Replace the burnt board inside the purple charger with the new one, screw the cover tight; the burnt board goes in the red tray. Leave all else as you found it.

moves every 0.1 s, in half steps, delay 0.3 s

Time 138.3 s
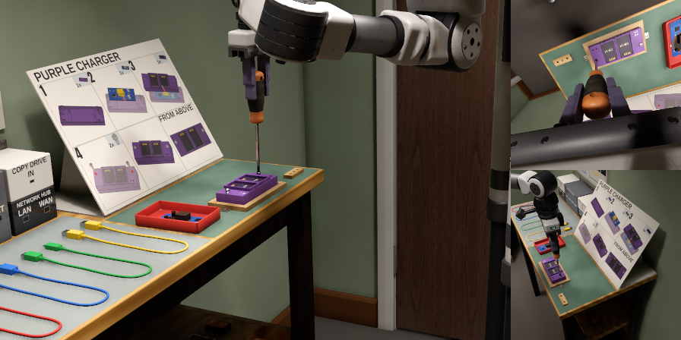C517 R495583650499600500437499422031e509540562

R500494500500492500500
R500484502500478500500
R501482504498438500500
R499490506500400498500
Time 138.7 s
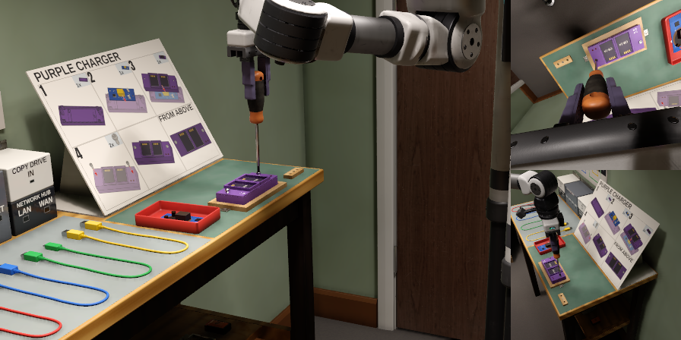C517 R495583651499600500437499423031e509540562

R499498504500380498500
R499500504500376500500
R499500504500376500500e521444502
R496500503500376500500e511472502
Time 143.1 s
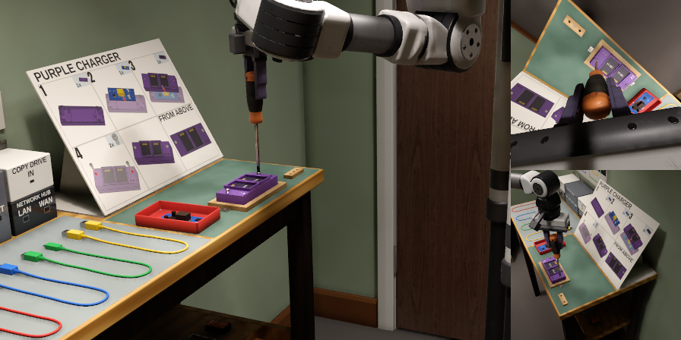C517 R495583652500600499518500402031e508539564

R500506498500574500500
hold
R500506500
R500506500500500500500
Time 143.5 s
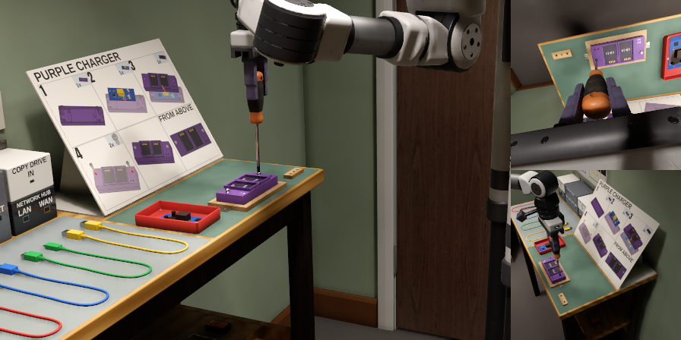C517 R495584651499600500441499420031e508540563

hold
R500504500
R500494500500492500500
R500484502500476500500
R500484502500438500500e509460503
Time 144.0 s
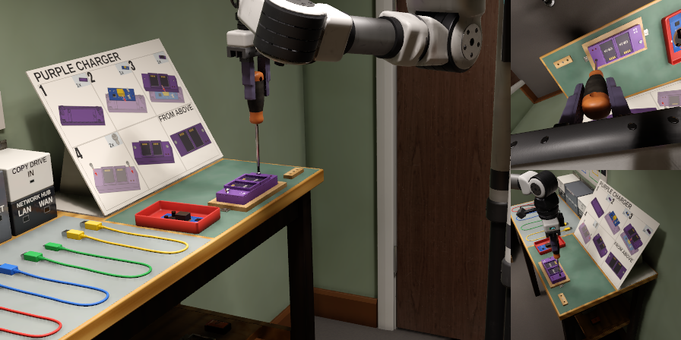C517 R495584651499600500436499423031e508540563

R501492504500400500500e513448504
R499498504500380498500e515446503
R497498505500376498500
R497498505500376500500
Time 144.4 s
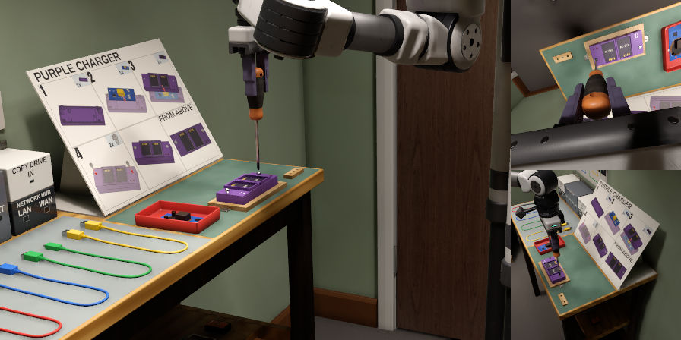C517 R495581651499600499462499408031e510533563

R497500505500376500500e507478503
R496500503500376500500e502492502
R496500501500376500500e496506503
R496498501500376500500e502496500
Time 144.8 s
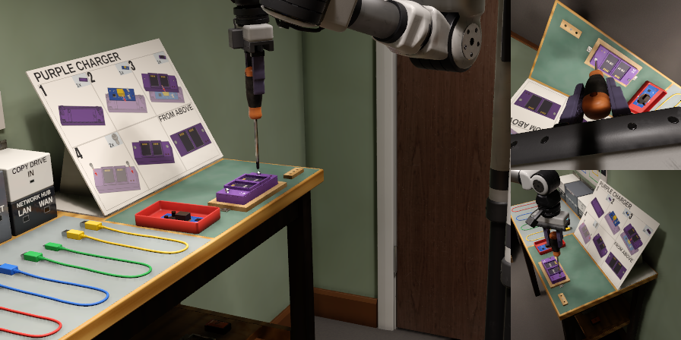C517 R495581652500600499547499412031e512524564

R496498501500376500500e500502498
R496500499500376500500e500504498
R496500499500376500500e499506496
R495500497500376500500e503500495
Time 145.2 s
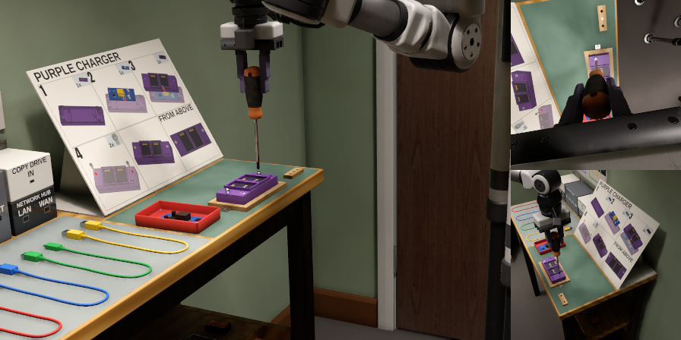C517 R494581652501600499598499481031e512524564

R497500494500376500500e505500495
R499500494500376500500e507496495
R499500496500376500500e506496497
R499500496500376498500e501504496
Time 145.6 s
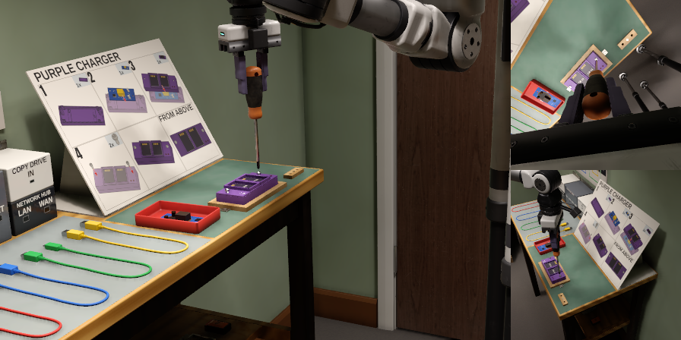C517 R493581652501600500577499564031e513525563

R501500496500376498500e505498495
R501498496500376500500e505500495
R503500495498378500500e508492497
R504502497500396500500e502502498
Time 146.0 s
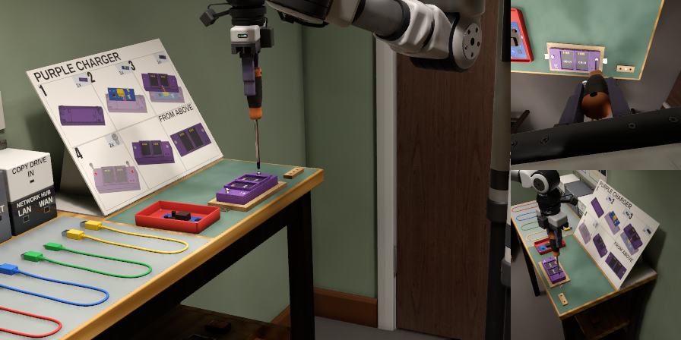C517 R493581651501600501498499600031e514525562

R504504499500420498500e497510496
R502512500500454498500
R500520500500490500500
R498514500500544500500
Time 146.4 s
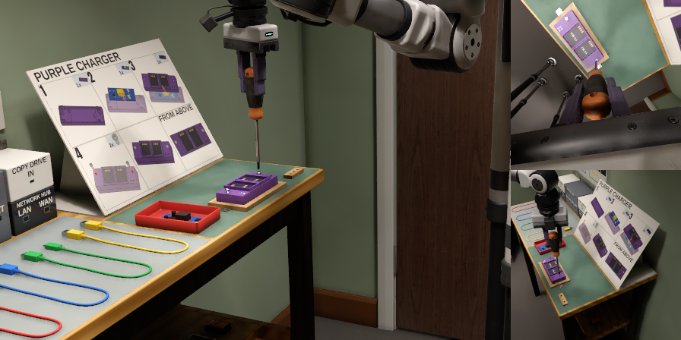C517 R494582650500600501428499569031e514525562

R498506500500592500500
R496506503500618500500e482538503
R497506505500624500500
R499506504500624500500
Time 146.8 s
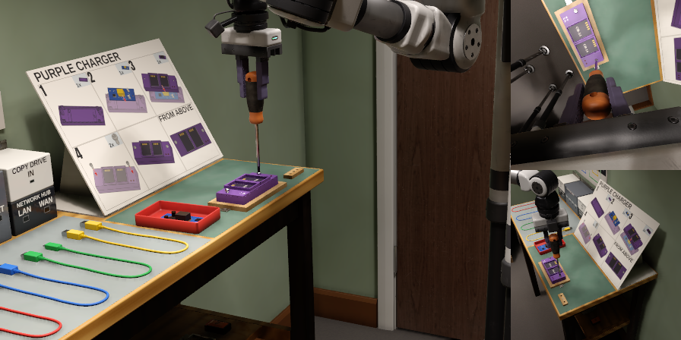C517 R494584650500600501433499574031e513529562

R499506504500624500500
R501506504500624500500
R501506504500622500500e491522504
R503506504500622500500e495506505
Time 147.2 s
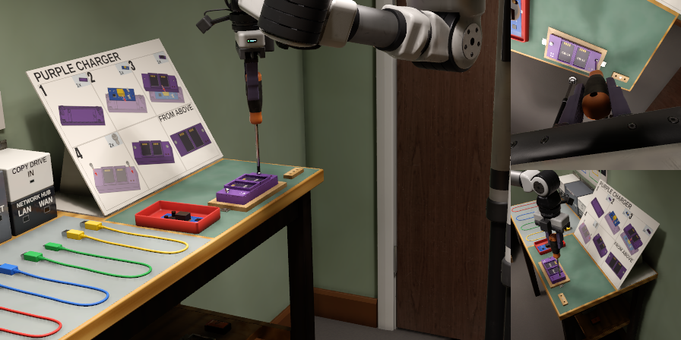C517 R493584651500600501513499599031e509537563

R502504502500624500500e497502505
R502502502500624500500e499494504
R504502501498624500500
R504500501498624500500e500490500
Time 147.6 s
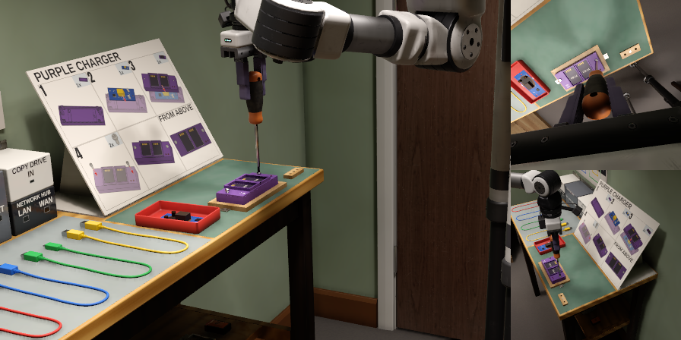C517 R493584652500600500584499555031e507539564

R504500499500622500500
R504500497500622500500e506486497
R504500497500622502500e504494497
R504502497500622502500
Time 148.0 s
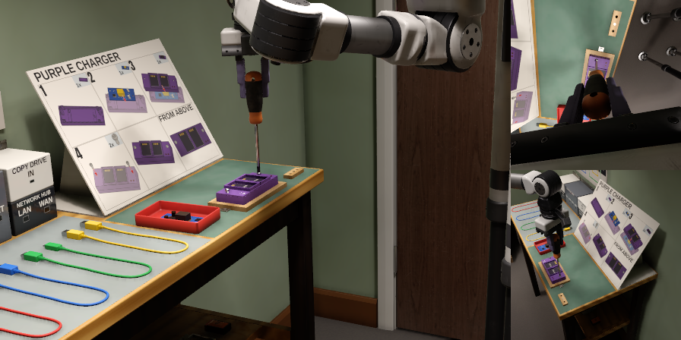C517 R494584652501600500595499470031e507539564

R504504497498622500500e500502498
R501506496500622500500
R501506496500620500500e507492493
R501506496500620500500e505498493
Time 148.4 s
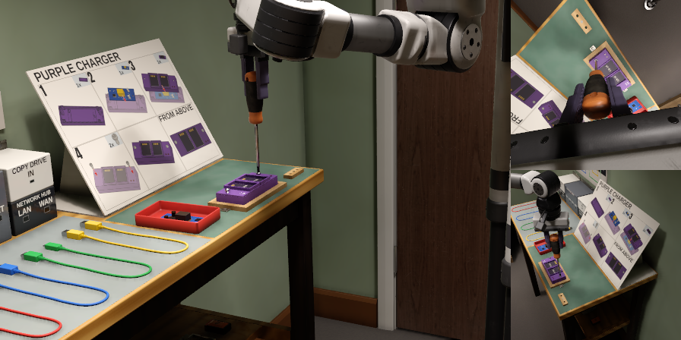C517 R495584652500600500538500408031e507540564

R501508496500614500500
R500508498500574500500
R500506500500530500500
R500506500
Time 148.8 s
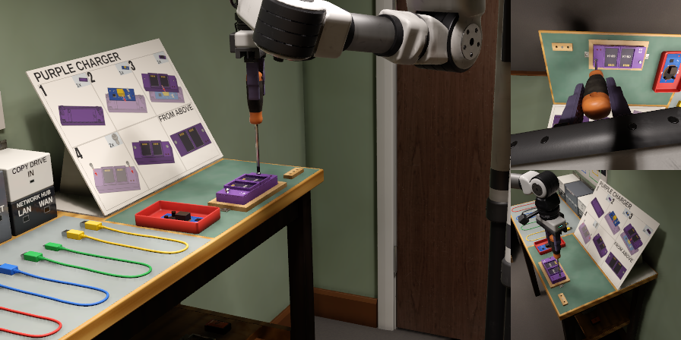C517 R495584651499600500455499411031e508540563

hold
R500504500500498498500
R500494500500490498500e508470499
R500484500500476498500e516444497
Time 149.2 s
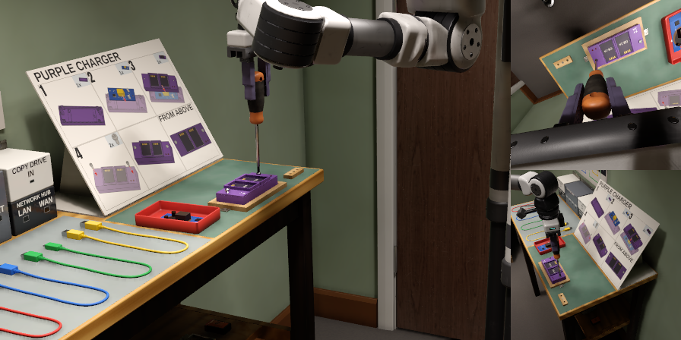C517 R495584651499600500436499423031e508542563

R500484502500438500500e518438499
R501492504500400500500e514452501
R499498504500380500500e511466502
R497498505500376500500
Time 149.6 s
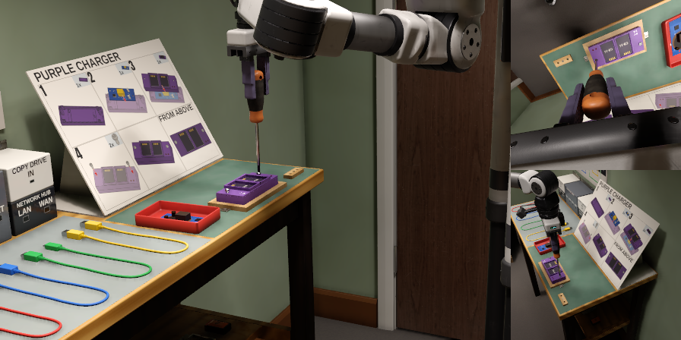C517 R495582651500600499445499416031e510533563

R497498505500376500500
R497500505500376500500e507476505
R496500503500376500500e496504503
R496500503500376500500e496504501
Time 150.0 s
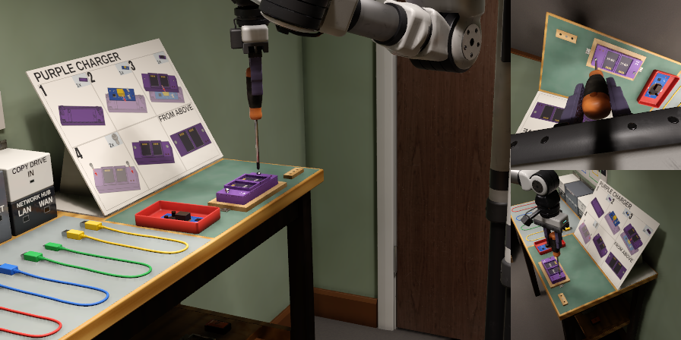C517 R495581652500600499527499404031e513524564

R496500501500376500500e498500500
R496500499500376500500e498506498
R494500499500376500500e502502498
R496500499500376500500e502502498
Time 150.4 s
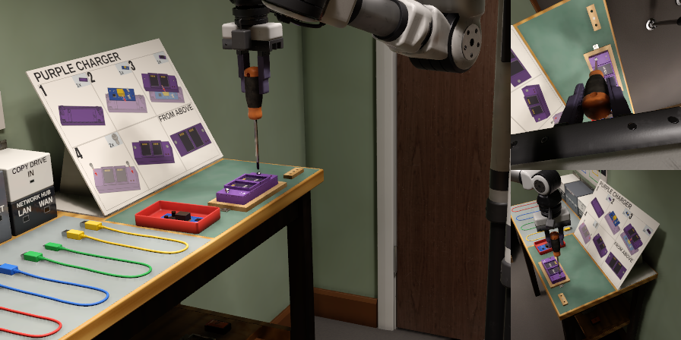C517 R494581652501600499592499460031e512524564

R497498496500376500500e506496497
R497498496500376500500e501506494
R497500494500376500500e506496497
R499500496500376500500e503504495
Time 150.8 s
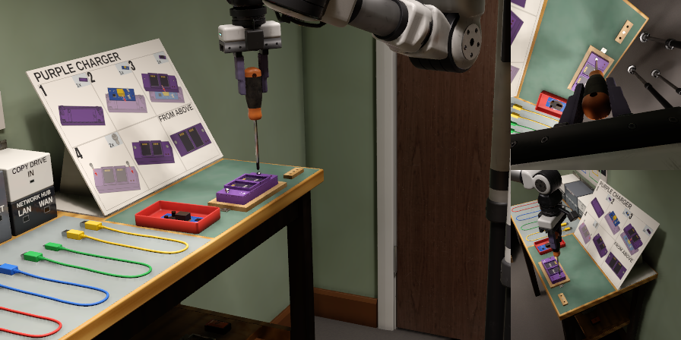C517 R493582652501600500589499546031e513525564

R501500496500376498500e505498495
R501500496500376498500e503506491
R501500496500374500500e507494495
R503500495500378500500e504502497
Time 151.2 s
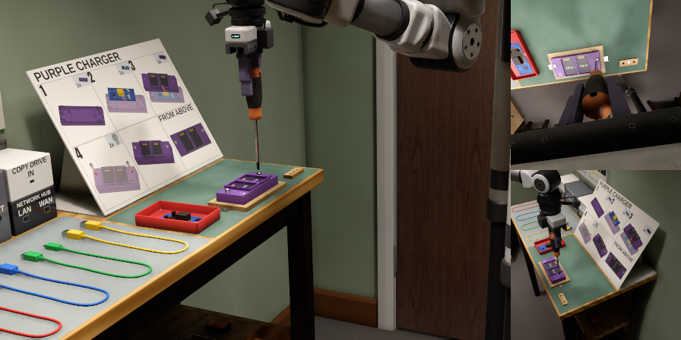C517 R493581651500600500521499598031e513525563

R504500497500396500500e506494497
R504504497500420498500
R502514500500454498500
R500518500500490500500
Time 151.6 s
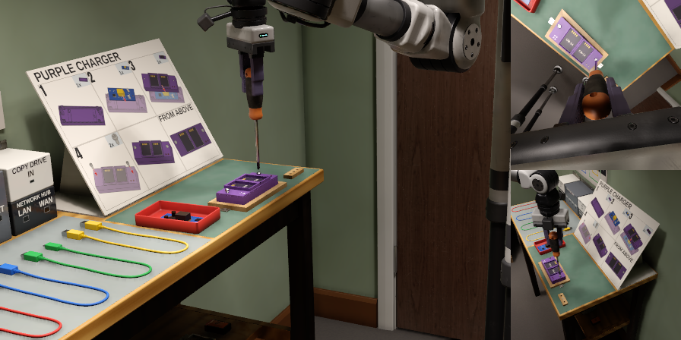C517 R494581650500600501438499579031e514525562

R498514500500542500500
R498508502500586500500
R496506503500608500500
R498506502500614500500
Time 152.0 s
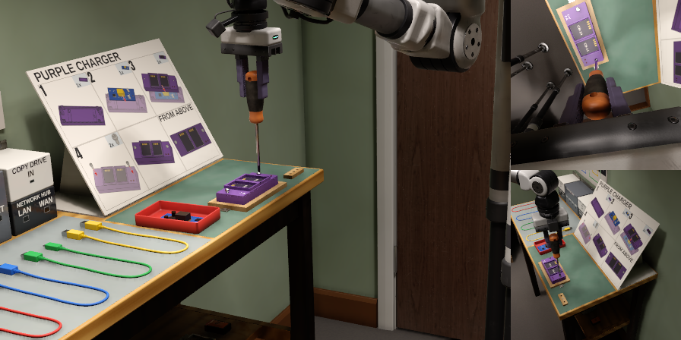C517 R494584650500600501422500562031e514524562

R498506502500614500500e486534500
R499508504500614500500
R499508504500614500500
R501508504500614500500
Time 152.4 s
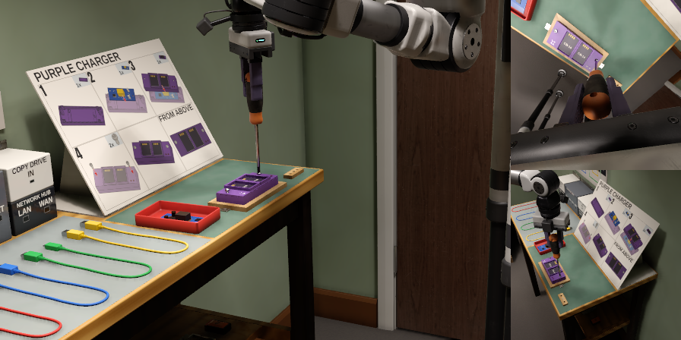C517 R493584651500600501485499599031e511532562

R503508504500614500500
R503508504500614500500e491520506
R502508502500614498500e495508505
R502508502500614498500e494512503
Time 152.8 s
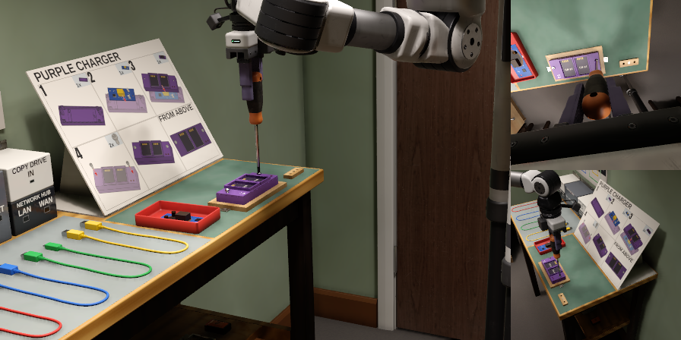C517 R493584652500600501560499580031e508539564

R504508501500614500500e500498500
R504508499500614500500e500498502
R504508499500614500500e498508500
R504508499500608500500e502494500
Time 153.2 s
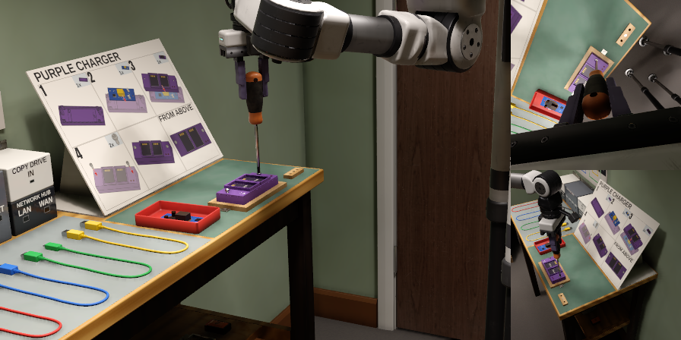C517 R494584652501600500599499512031e507539564

R502508500498570500500
R502508500500530500500
R500508498
hold
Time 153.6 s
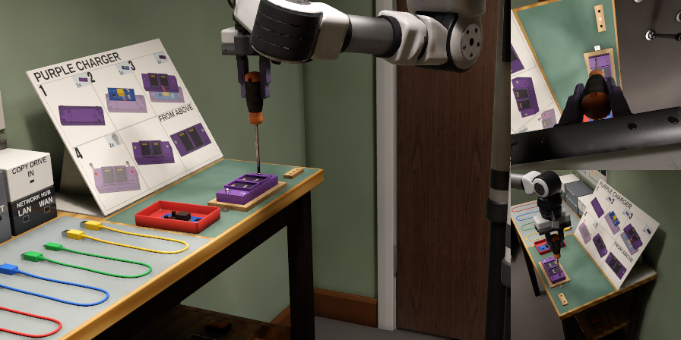C517 R495584652501600500581499441031e507538564

R500508500500506500500
R500506500498526500500
R502506500500550500500
R502506498500562500500
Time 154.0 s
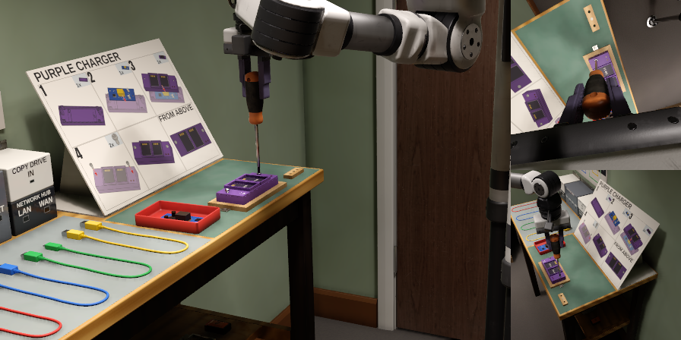C517 R495584652500600500577499437031e507538564

R502506498500564500500e506488497
R502506498500566500500
R502506498500566500500
R502506498500566500500
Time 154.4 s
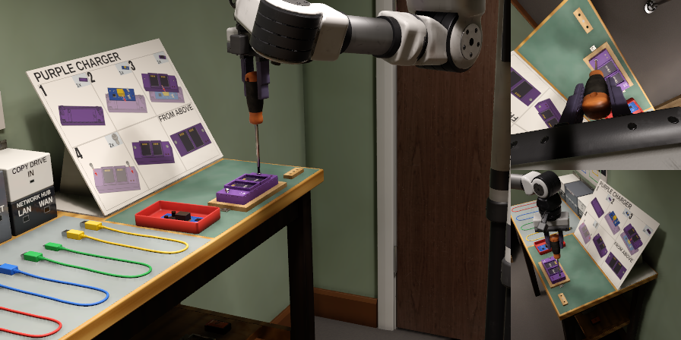C517 R495584652500600499553499415031e507539564

R500506498500564500500e502500498
R500506498500552500500e509480494
R500506498500536500500
R500506498500528500500
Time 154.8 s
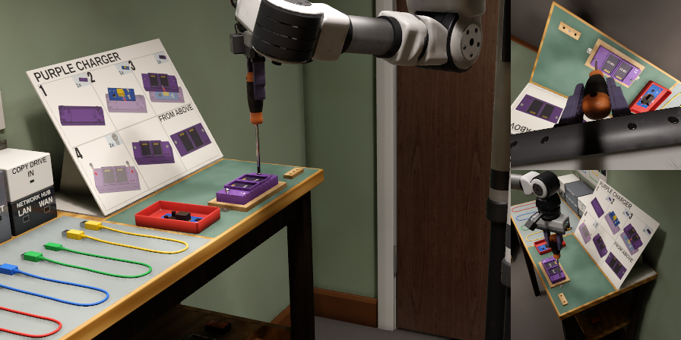C517 R495584652500600499512499401031e507540564

R500506498500526500500e502500498
R498500500500494500500e500498500
hold
hold
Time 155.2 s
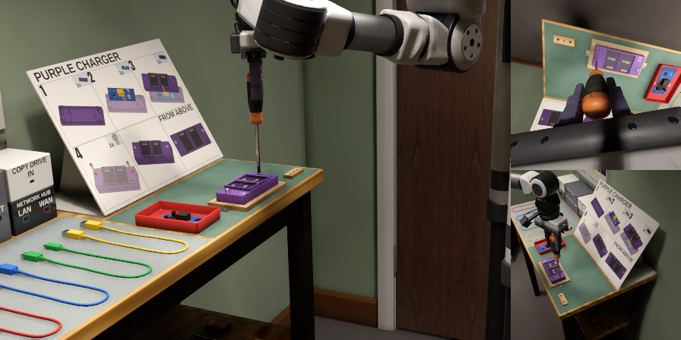C517 R495584651500600500489500401031e508538563

hold
hold
R500492500
R500482500
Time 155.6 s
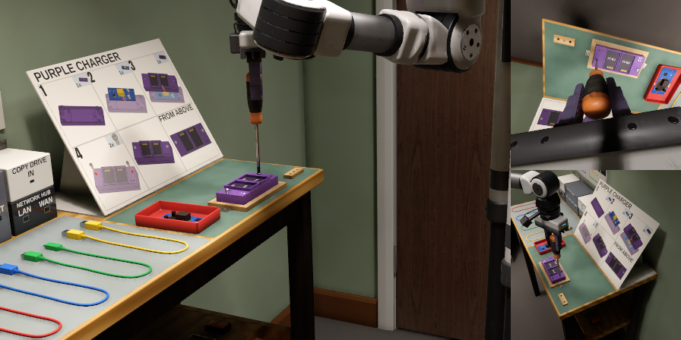C517 R495584651500600500494500400031e508538563

R500476500
R502476500500496500500
R499484496500478500500
R494492491500456500500
R491498483500426500500
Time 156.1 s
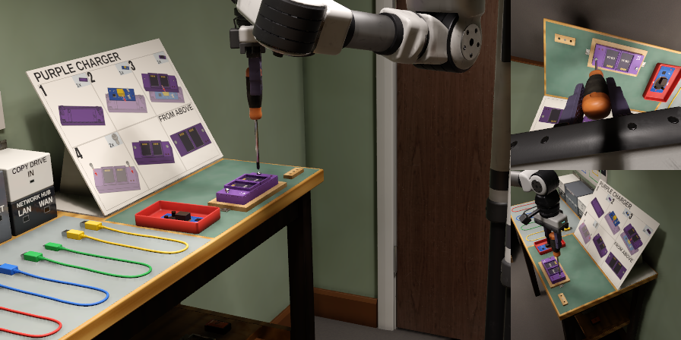C517 R495580651500600500494500400031e509536564

R488496480500404500500
R486496478500392500500
R486496476500388500500
R488498476502386500500
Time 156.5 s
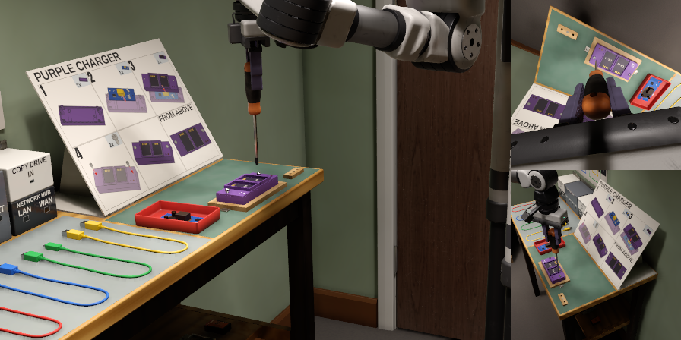C517 R494579649500600499533499405031e512531561

R488496476502386500500e523488484
R488496476500388500500e520492486
R486498476500388498500e514504485
R486496476500386498500e518494487
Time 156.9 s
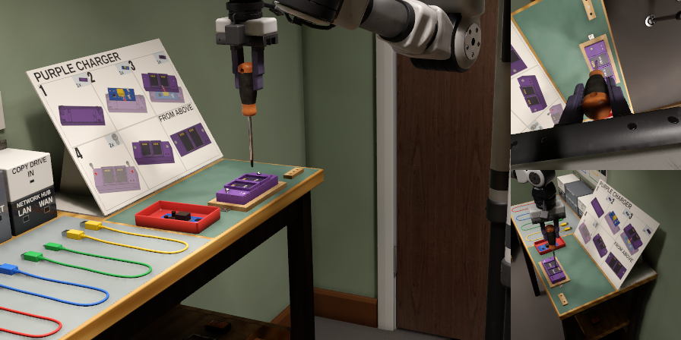C517 R491578644500600500591500458031e519524558

R488496476500386500500e512508486
R488496476498388500500e516496487
R488498476500388500500e514502487
R486496476500386500500e516496489
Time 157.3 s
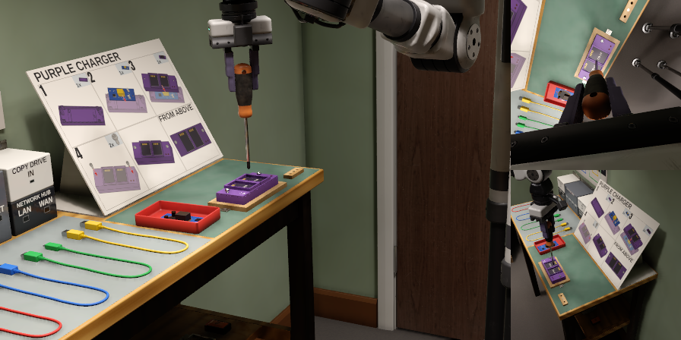C517 R488577639501600500593499537031e522524555

R486496476500386500500e514504487
R488496476500388500500e514500489
R488498476500388500500e517492491
R488498476500386498500e512498490
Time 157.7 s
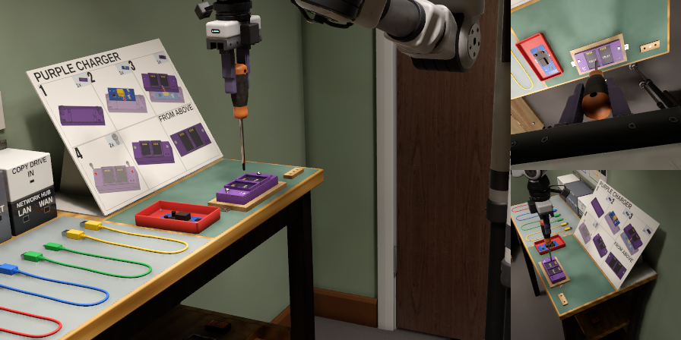C517 R486577634500600501537500593031e525524552

R486496478500386498500e511498492
R486496478500388500500e510506490
R488496476500394500500e517494491
R491496481500414500500e513494494
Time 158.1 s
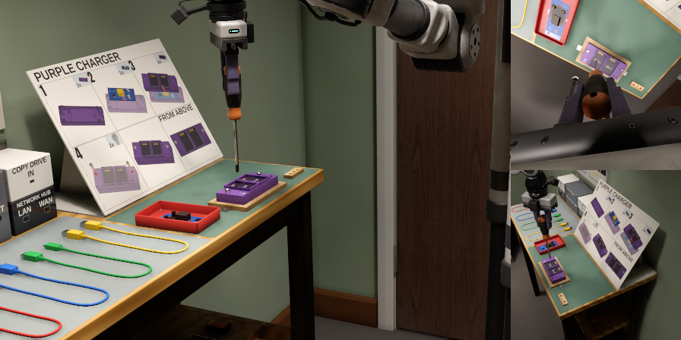C517 R483576629500600501458499591031e528524550

R494498487500436500500e503510493
R497500494500466500500e497520492
R497500496500488500500
hold
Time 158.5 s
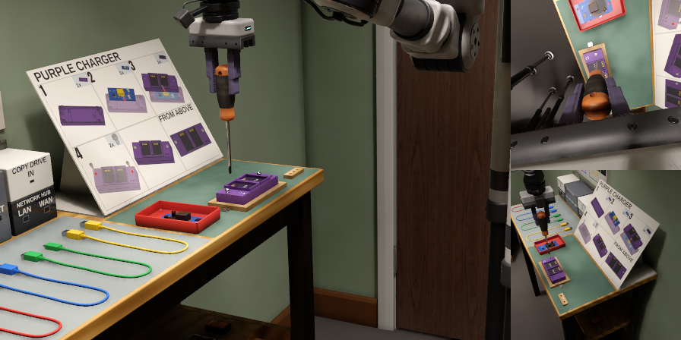C517 R481575625499600500410499544031e530524549

hold
R495512497
R493526493500500498500
R495528495
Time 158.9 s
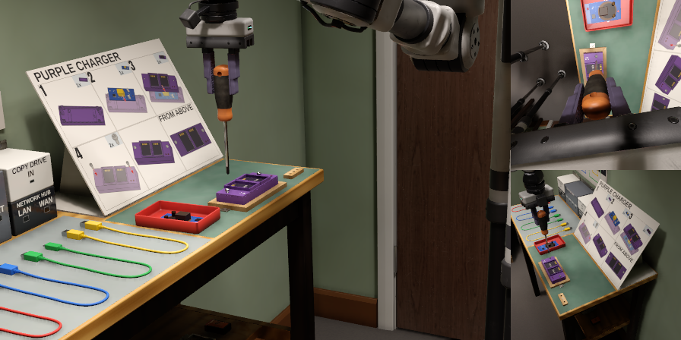C517 R480575625499600500406499535031e529525549

R498524498
R500522500
R500522500500508500500
R498516500500548500500
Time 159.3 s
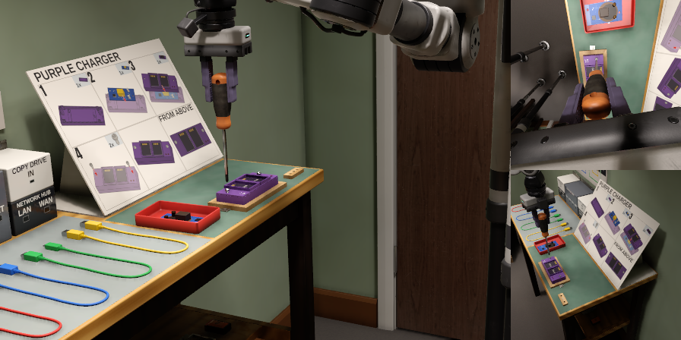C517 R479580624500600500406500535031e529528548

R496508501500590502500
R496508501500614502500
R496508503500620500500e482548499
R496508503500622500500
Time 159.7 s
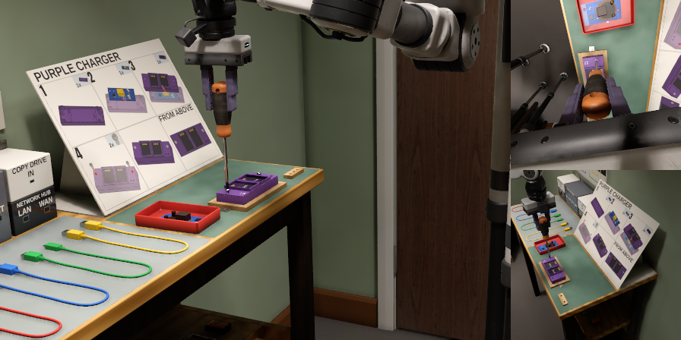C517 R479583624500600501416500554031e527532548

R498508502500622500500
R498508502500620502500e496504503
R499506504500620502500e498496502
R501506504498620502500
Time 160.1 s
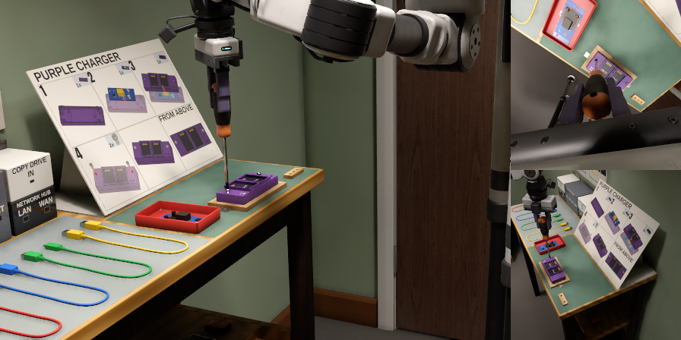C517 R478583624500600501485499599031e524540548

R501504504498620502500e496500503
R500502502500620500500
R502502502500620502500e504490499
R502500502498622502500e504486499
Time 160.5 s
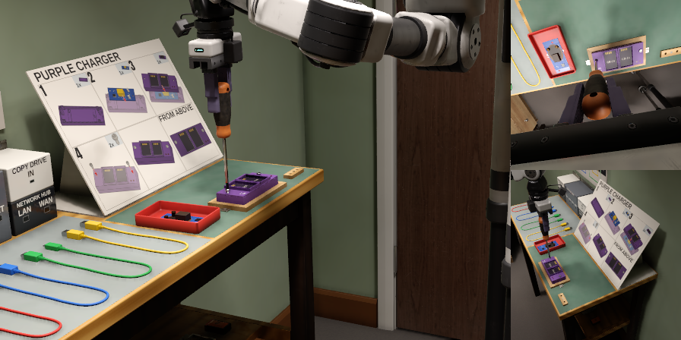C517 R479583625500600501565499576031e523540548

R504498501500622502500
R504498499498620502500e502494500
R504500499500620502500e504498497
R504502497500620502500e502506498
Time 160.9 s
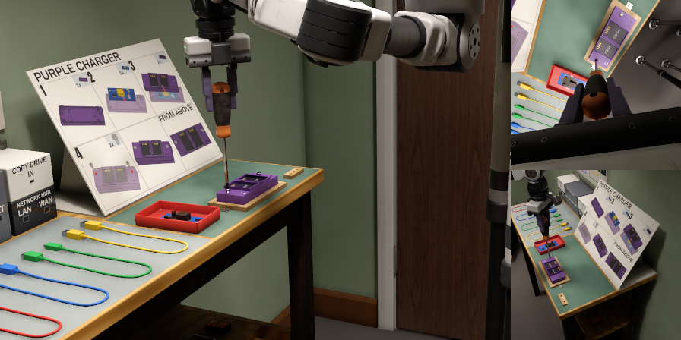C517 R479583626501600500600499500031e523539548

R502504498498620502500e504498497
R501506496498618502500
R501506496500618502500e503510495
R499506496500620502500e506496497
